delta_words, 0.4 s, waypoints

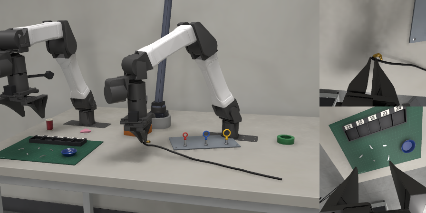R -417 275 1104, 3 100 4, 94 -2 -33, 75. L -56 356 1072, 3 100 0, 97 -3 -25, 9. Camera 403, 0 22 97, 100 1 0

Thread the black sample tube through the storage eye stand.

R right 0 L right 55 up 9 near 50 ccw 13 close 9
